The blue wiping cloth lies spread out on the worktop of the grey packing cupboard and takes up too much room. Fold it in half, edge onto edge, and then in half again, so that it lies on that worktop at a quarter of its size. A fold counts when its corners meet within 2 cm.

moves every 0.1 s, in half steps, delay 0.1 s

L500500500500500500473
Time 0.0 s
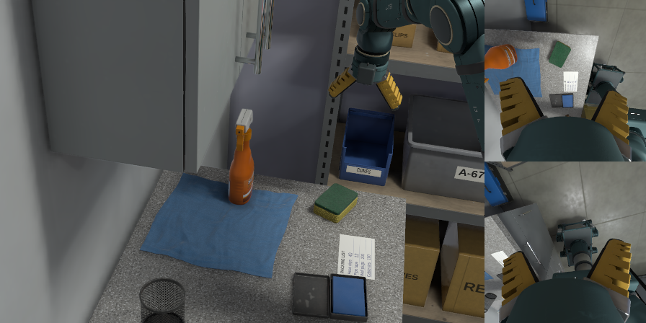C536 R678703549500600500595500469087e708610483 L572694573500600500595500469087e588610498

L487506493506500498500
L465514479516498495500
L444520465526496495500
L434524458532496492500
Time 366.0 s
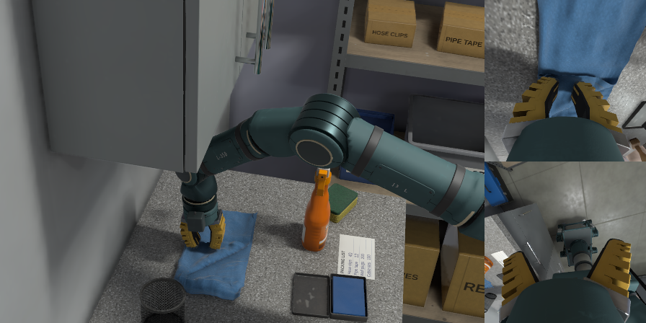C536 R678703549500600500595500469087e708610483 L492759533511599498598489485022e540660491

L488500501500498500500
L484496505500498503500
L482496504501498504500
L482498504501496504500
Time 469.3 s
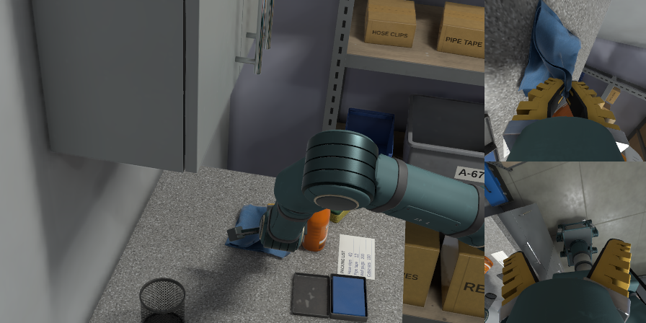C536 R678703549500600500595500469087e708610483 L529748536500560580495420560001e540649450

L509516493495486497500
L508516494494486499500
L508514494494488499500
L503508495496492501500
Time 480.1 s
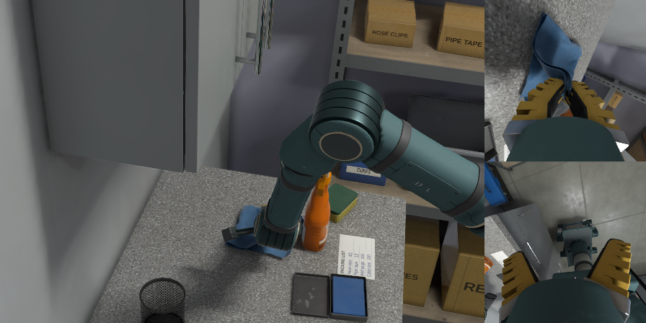C536 R678703549500600500595500469087e708610483 L526749536498563578495422563001e544641469

L506508495497492500500
hold
hold
hold
hold
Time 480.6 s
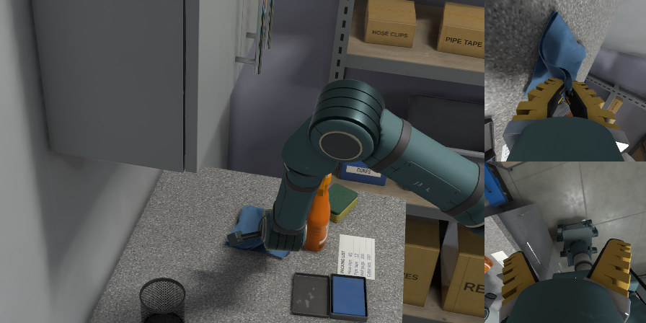C536 R678703549500600500595500469087e708610483 L527750535495564577492423564001e544641470

hold
hold
hold
hold
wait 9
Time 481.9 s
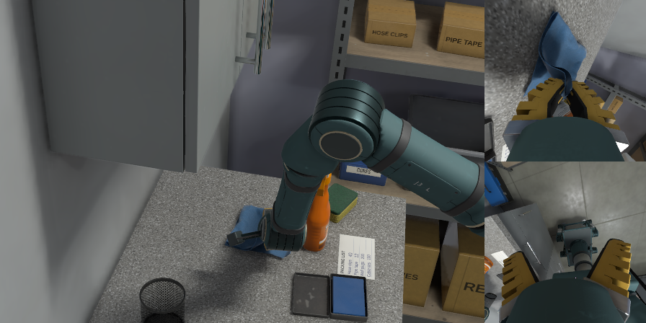C536 R678703549500600500595500469087e708610483 L527750535495564577492423564001e544641470

hold
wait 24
L506504501497496500500
L510506500497490500500
L514506499498488497500
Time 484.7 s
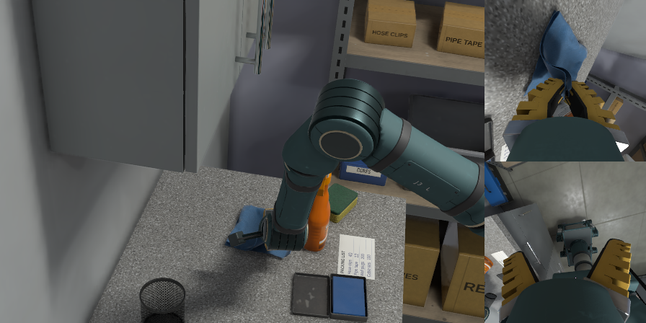C536 R678703549500600500595500469087e708610483 L527751536494565576490424564001e544641470

L513506497498488497500
L514506499496490498500
L513506500496490498500
L513506500496488498500
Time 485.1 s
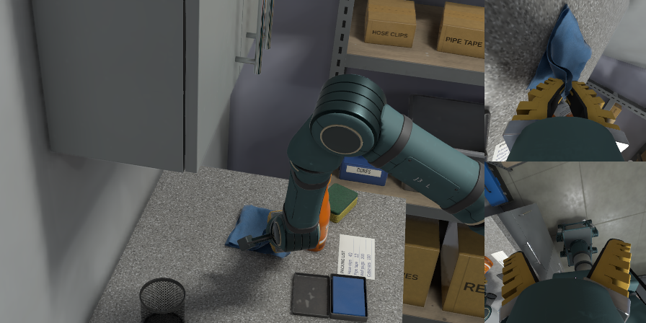C536 R678703549500600500595500469087e708610483 L530752535489567574484426565001e545640472

L512506499496490498500
L508504497499494498500
L503502500
hold
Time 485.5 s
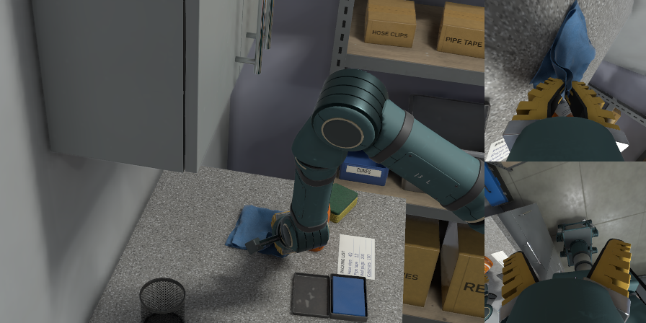C536 R678703549500600500595500469087e708610483 L532753535485568572479427565001e545639475

hold
hold
hold
hold
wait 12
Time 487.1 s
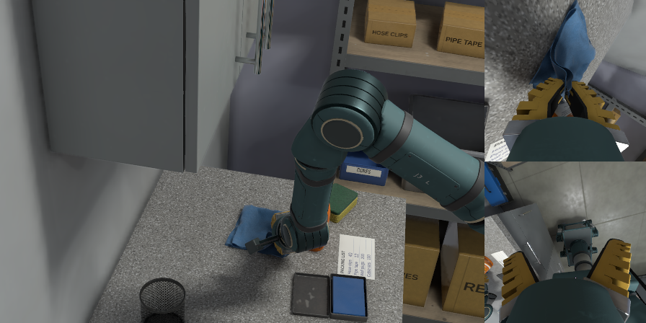C536 R678703549500600500595500469087e708610483 L532753535485568572479427565001e545640475

hold
hold
hold
hold
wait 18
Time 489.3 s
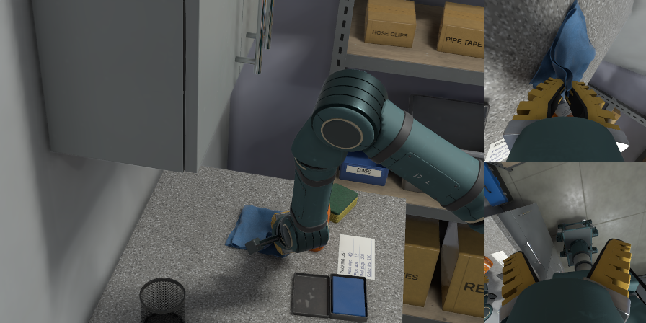C536 R678703549500600500595500469087e708610483 L532753535485568572479427565001e545640475

hold
hold
hold
hold
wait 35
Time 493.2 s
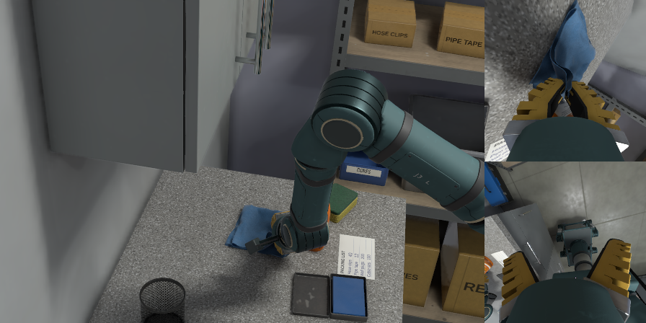C536 R678703549500600500595500469087e708610483 L532753535485568572479427565001e545640475

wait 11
L497502500503502500500
L493502501504504499500
L491504502504506499500
L491504505504506499500
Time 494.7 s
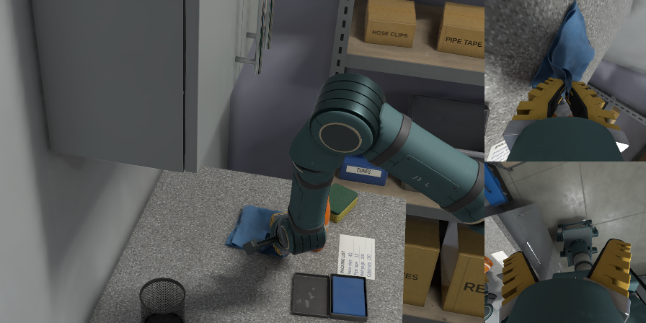C536 R678703549500600500595500469087e708610483 L531754535487566574480426564001e545641474

L492504503
L492502503e495508494
Le498504494
hold
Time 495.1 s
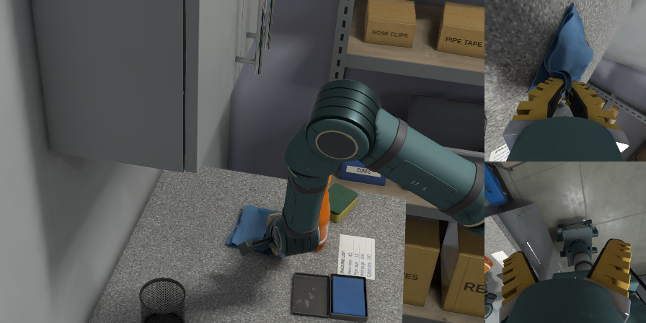C536 R678703549500600500595500469087e708610483 L530754536488565575481425563001e543643472

L500500500
hold
hold
hold
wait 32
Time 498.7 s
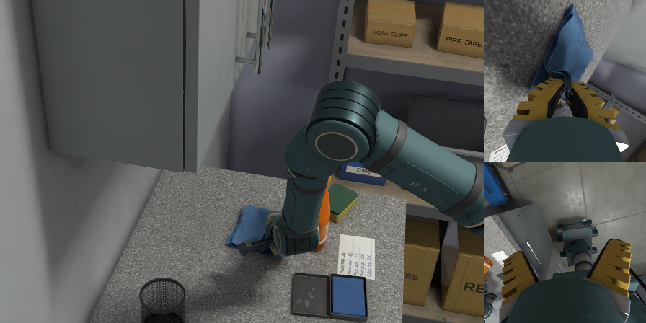C536 R678703549500600500595500469087e708610483 L530754536488565575481425563001e543643472

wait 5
L505502496
L509502495500500500514
hold
L504500499
hold
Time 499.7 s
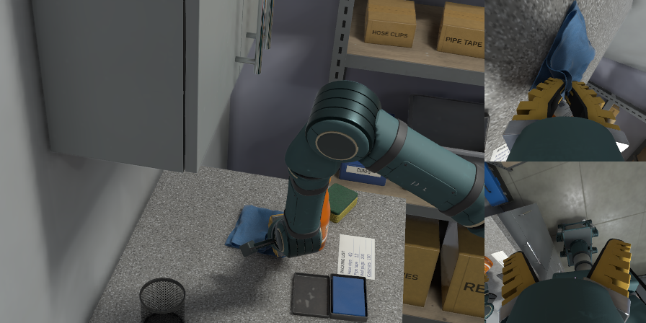C536 R678703549500600500595500469087e708610483 L531754535488565575481425563005e543643472

L500500500
L498496504
L498492507
hold
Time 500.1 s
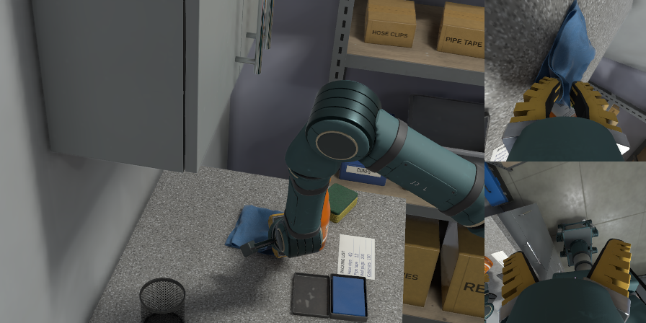C536 R678703549500600500595500469087e708610483 L531754536488565575481425563016e543643472

L500498503
L500500500500500500496
hold
hold
hold
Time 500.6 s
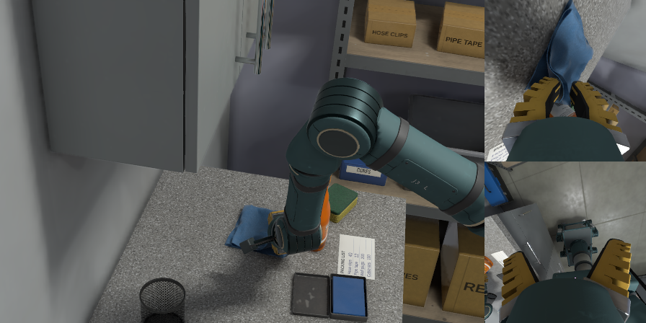C536 R678703549500600500595500469087e708610483 L531753536488565575481425563016e544642472

hold
hold
L501498494
L501494489500500500496
L501492482500500500509
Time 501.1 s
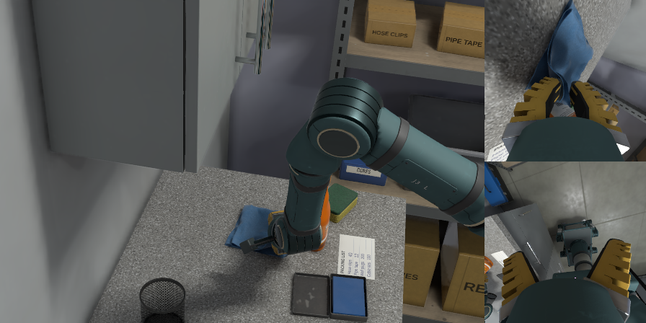C536 R678703549500600500595500469087e708610483 L531753536488565575481425563015e544642472

L501490479
L501490479
L501488479
L499488480
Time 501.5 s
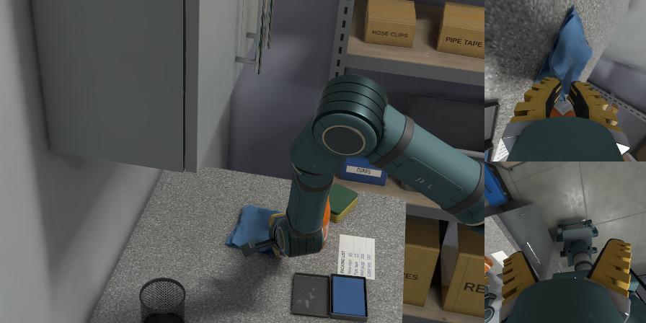C536 R678703549500600500595500469087e708610483 L531751532488565575481425563013e545639470

L497486480
L496486482e511482501
L496486482e512480506
L498488484e512484506
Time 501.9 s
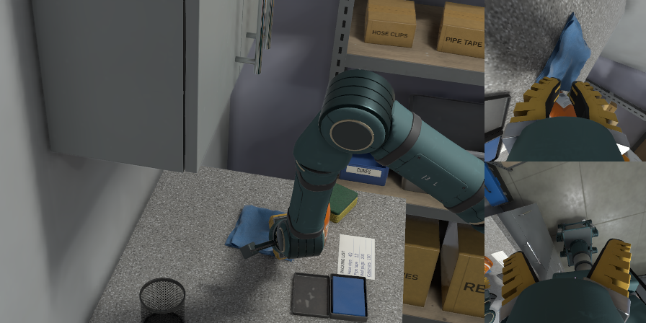C536 R678703549500600500595500469087e708610483 L531749528488565575481425563016e547636469

L497490487e509486505
L498494491
L499496498
hold
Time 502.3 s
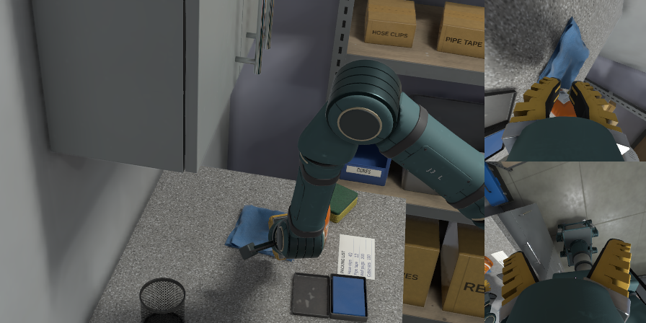C536 R678703549500600500595500469087e708610483 L530746525488565575481425563016e549633470

hold
L502492496501510512540
L503482490502522522540
L504478486501526527540
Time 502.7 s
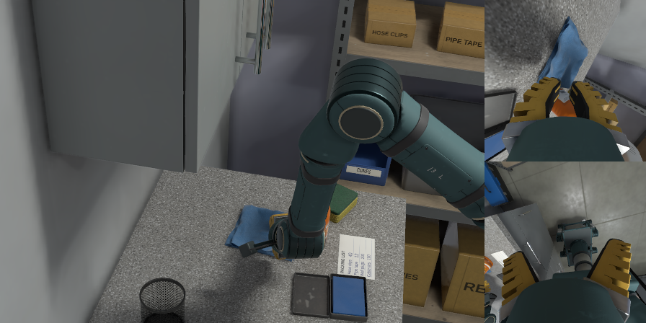C536 R678703549500600500595500469087e708610483 L530745524489564576488423563016e549633470

L506478488501526527540
L506478488502526529540e516482510
L504476486504528528530
L506476488504528528500
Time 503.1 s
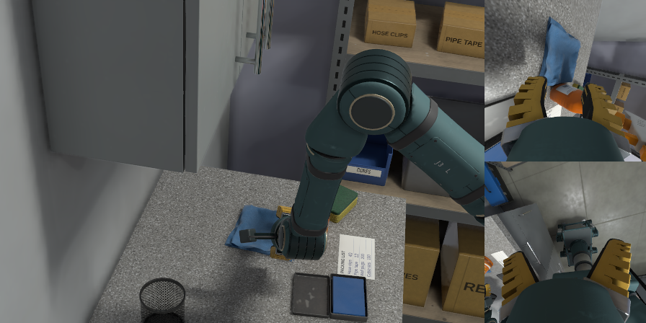C536 R678703549500600500595500469087e708610483 L531741522491561578516423562057e552629471

L504478486501528527500
L504478489501526527500
L505478491501526527500
L507478489504528528500
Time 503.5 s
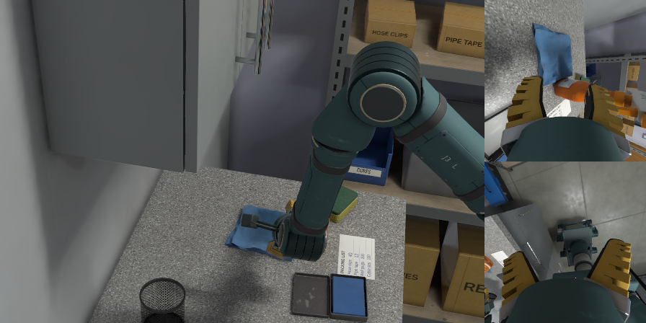C536 R678703549500600500595500469087e708610483 L532736519494559581543428555060e555626471

L507476489504528528500
L508476491503526526500
L511478491501526527500e517484509
L512478493502528529500e517484512
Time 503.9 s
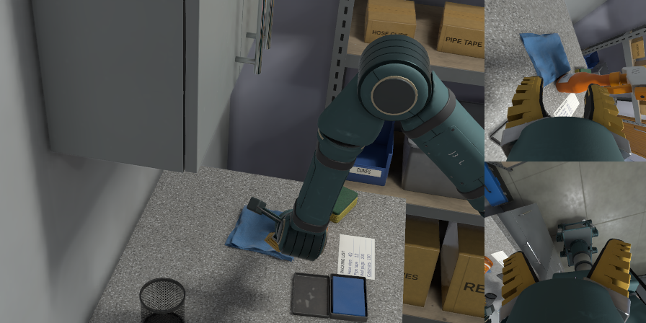C536 R678703549500600500595500469087e708610483 L534731517499557582565438543060e558623470

L511478494502528529500
L511476494503528526500
L511476494503528526500
L512478496502526529500
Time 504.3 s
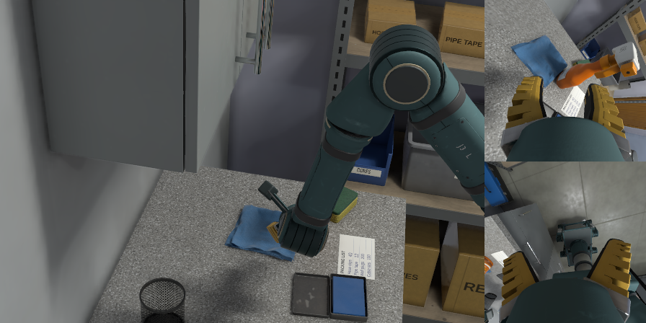C536 R678703549500600500595500469087e708610483 L536726516505556583584452527060e562619472

L512478496502526529500
L513478494501528527500
L513478494503528526500
L512476496504528528500
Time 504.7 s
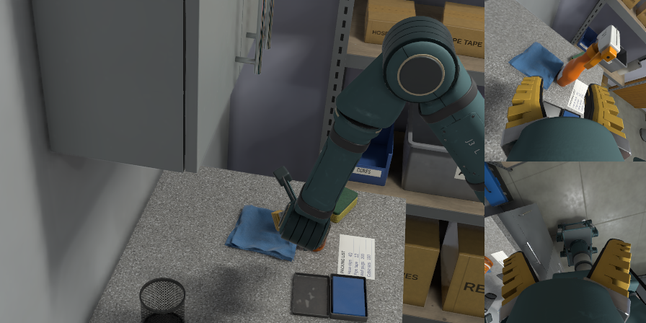C536 R678703549500600500595500469087e708610483 L539721515509556582595470509060e566616472

L513476497502526529500
L514478499501526527500
L517478505503526526500
L518478514502522522500
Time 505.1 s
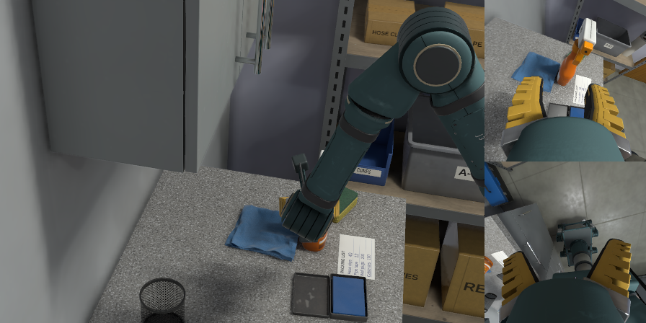C536 R678703549500600500595500469087e708610483 L542717514514557581599490490060e570613472

L522478521501516517500
L520484525
L514490524501504502500
L508498517
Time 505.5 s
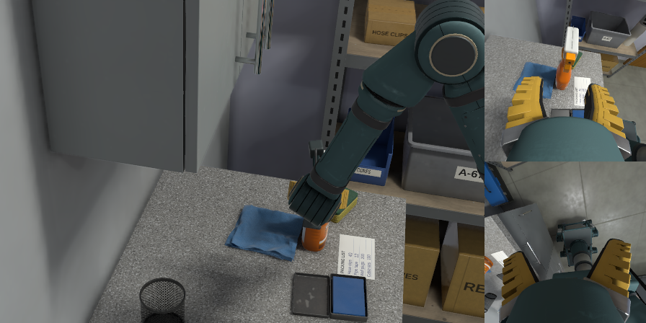C536 R678703549500600500595500469087e708610483 L546713518516558580598500481060e576609473

L503500510500500500500
hold
L501498502
hold
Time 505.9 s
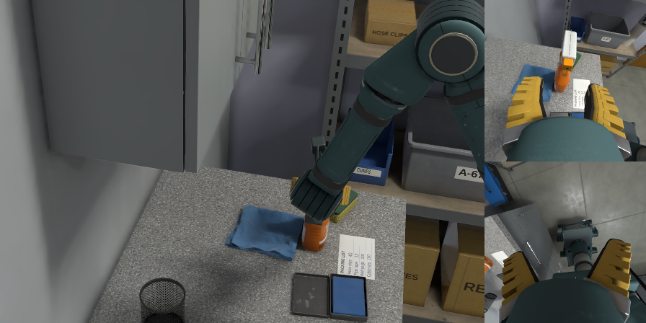C536 R678703549500600500595500469087e708610483 L547712520516558580598500480060e576609474

hold
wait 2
L504502518
L508502539
L513504558
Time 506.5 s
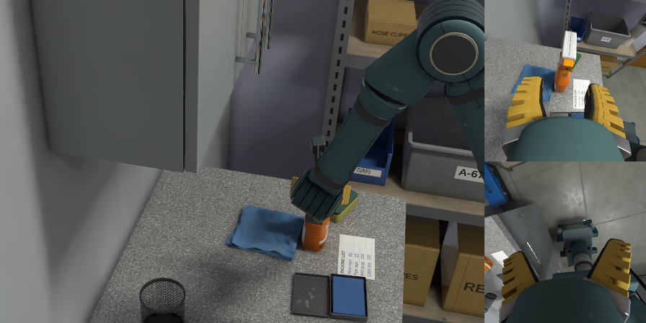C536 R678703549500600500595500469087e708610483 L547712521516558580598500480060e576609474

L515504567
L514504566
L513502561
L508502549
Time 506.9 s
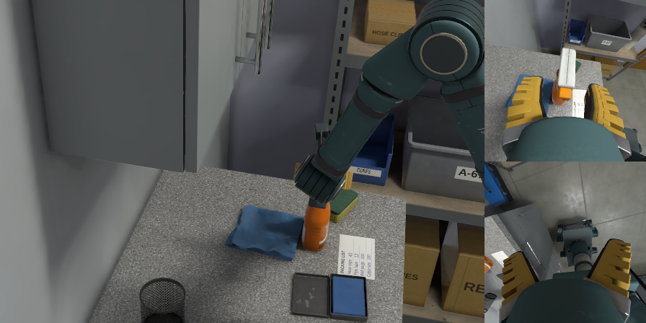C536 R678703549500600500595500469087e708610483 L550713534516558580598500480060e575610476

L507502535
L505500519
hold
hold
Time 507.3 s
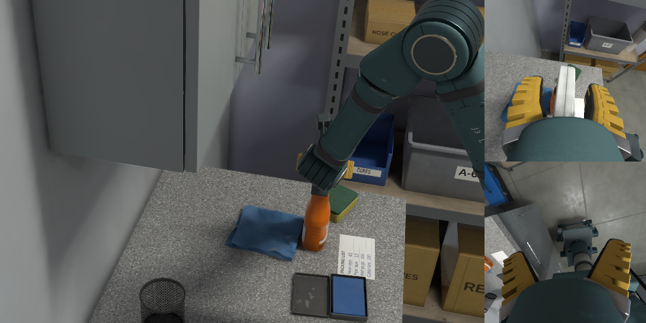C536 R678703549500600500595500469087e708610483 L551714542516558580598500480060e574611478

L499500498500500500460
L499500498500500500460
L500500500500500500460
hold
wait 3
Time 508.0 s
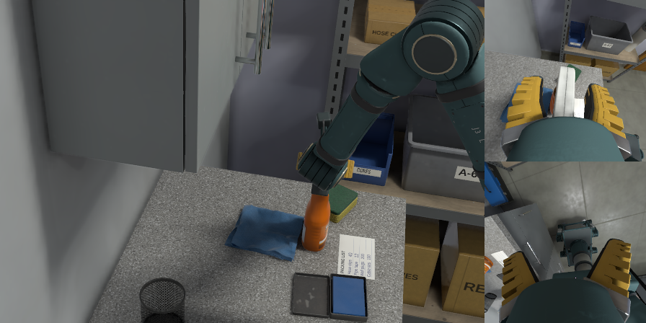C536 R678703549500600500595500469087e708610483 L551714542516558580598500480060e575611478

L500500500500500500463
hold
hold
hold
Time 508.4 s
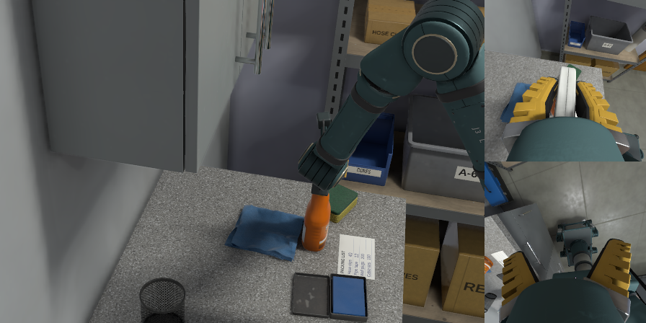C536 R678703549500600500595500469087e708610483 L551713542516558580598500480023e575611478

hold
L502492499500500500490
L504482499
L503468500500500500495
L503460500
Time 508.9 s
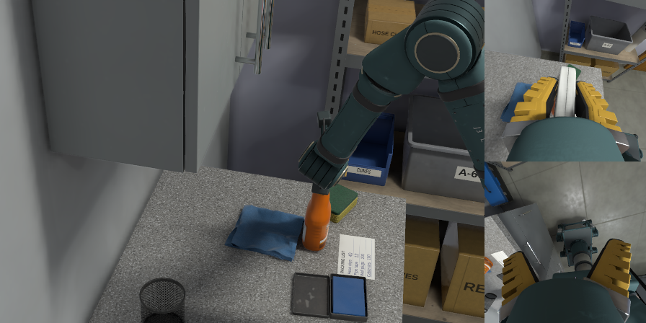C536 R678703549500600500595500469087e708610483 L551712542516558580598500480022e576610478

L500456497
L499464498
L499476498
L500490500
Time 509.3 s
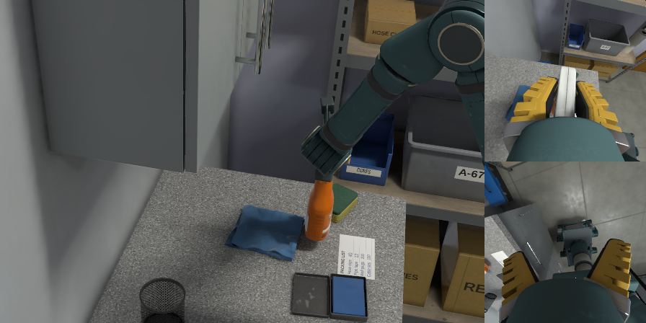C536 R678703549500600500595500469087e708610483 L552705542516558580598500480023e583606477

hold
hold
hold
hold
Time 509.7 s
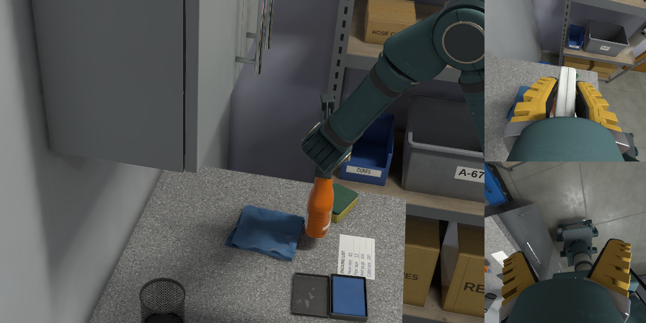C536 R678703549500600500595500469087e708610483 L552704542516558580598500480023e584606476

L490498516
L479496535
L471496551503500500500
L469496560
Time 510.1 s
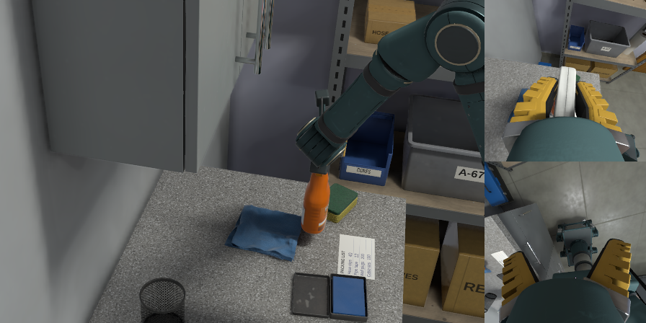C536 R678703549500600500595500469087e708610483 L549703547516558580598500480023e582607477

L463496570
L457496578500500500500e454532516
L451498580
L446500576
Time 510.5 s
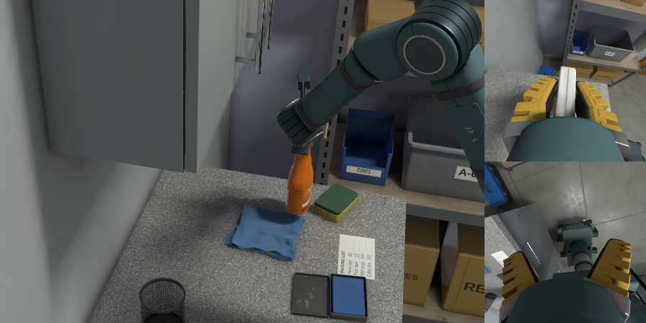C536 R678703549500600500595500469087e708610483 L541703562517558580598500480023e574612481

L443502576
L441506570
L435512556
L427516543
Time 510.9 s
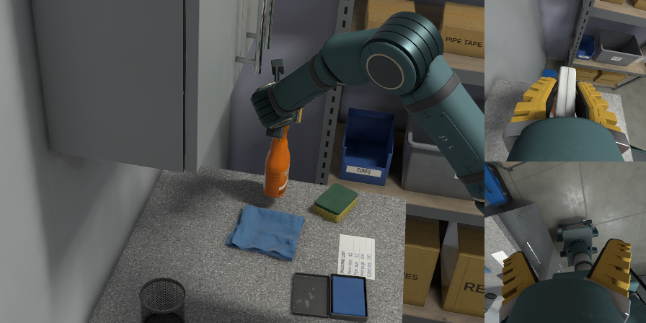C536 R678703549500600500595500469087e708610483 L529705577517558580598500480023e563622487

L426518526
L434518514
L449518507
L461520503
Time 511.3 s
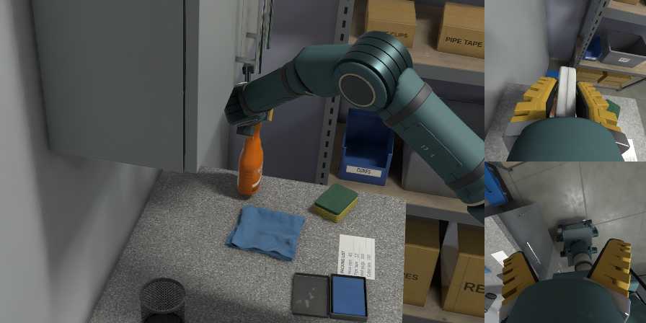C536 R678703549500600500595500469087e708610483 L515709583517557580598500480023e556633492

L477520500
L488518497
L496506498
hold
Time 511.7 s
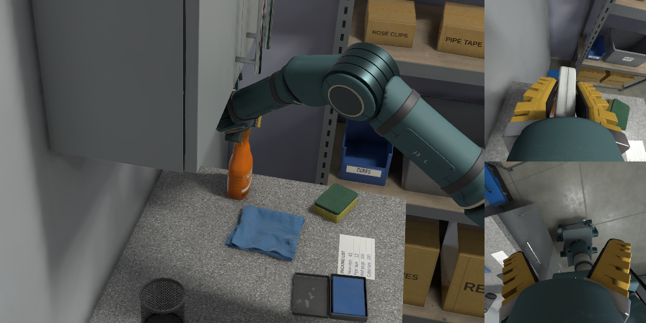C536 R678703549500600500595500469087e708610483 L510713583516557580598500480023e552638494

hold
hold
L500502500500500500536
hold
hold
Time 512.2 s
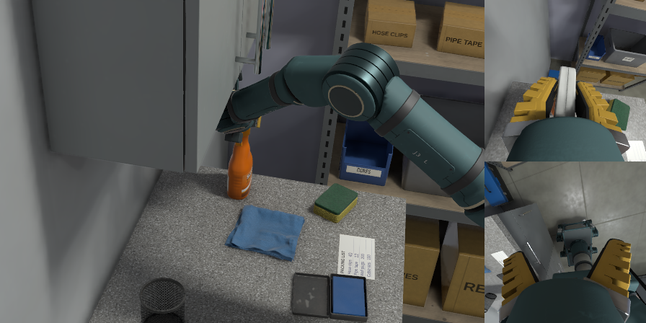C536 R678703549500600500595500469087e708610483 L510713583516557580598500480023e552638494

hold
hold
hold
L498500491
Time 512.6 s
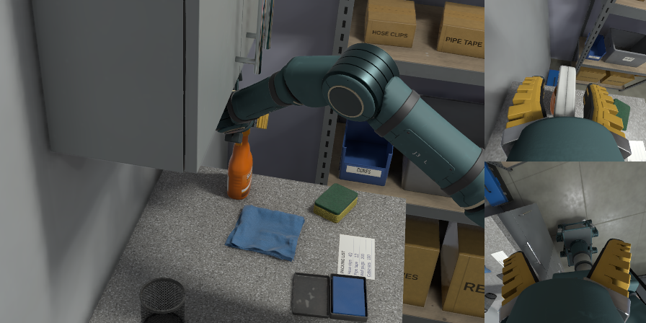C536 R678703549500600500595500469087e708610483 L510714583516557580598500480057e552639494

L496498475
L492498461
L491498446
L486498434
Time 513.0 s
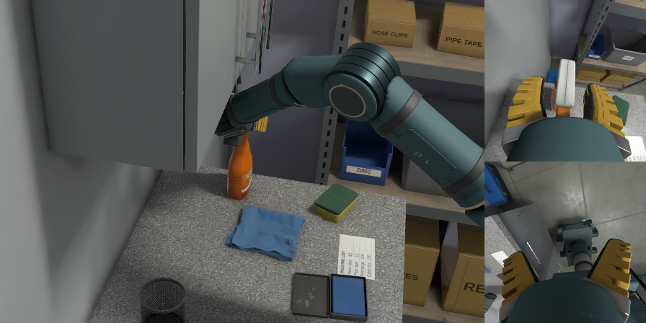C536 R678703549500600500595500469087e708610483 L509713579516557580598500480057e552637492

L483498427
L485498423
L486498427
L489498450
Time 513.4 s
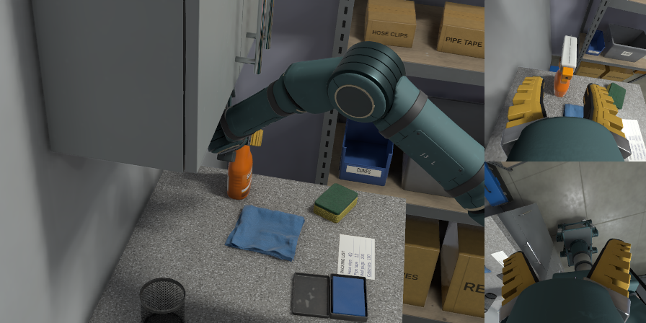C536 R678703549500600500595500469087e708610483 L506713564516557580598500480057e552633485

L493500475e508494507
L499500496e515494529
Le516496536
Le514496534
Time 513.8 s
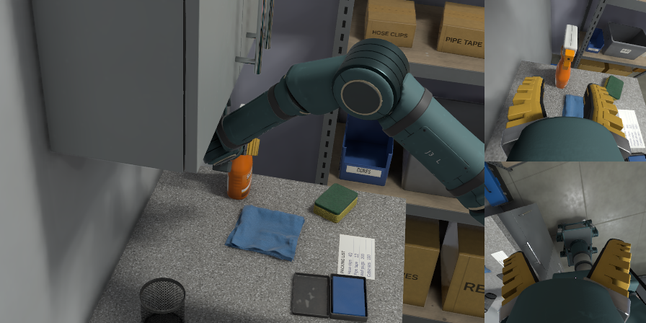C536 R678703549500600500595500469087e708610483 L505713557516557580598500480057e554631485

Le514498534
Le514500534
Le514502534
Le514502534
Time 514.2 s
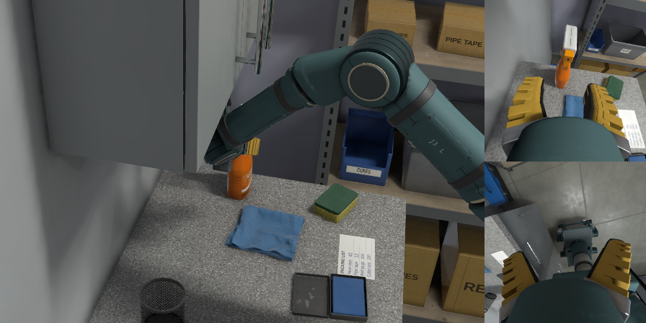C536 R678703549500600500595500469087e708610483 L505713557516557580598500480057e557631492

Le516504536
Le516506536
Le517508538
Le517508538
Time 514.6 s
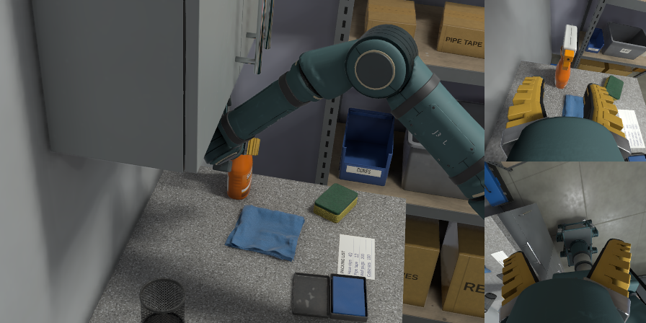C536 R678703549500600500595500469087e708610483 L505713557516557580598500480057e560632500

L500502500e518512539
Le518514539
Le518516542
Le519518544
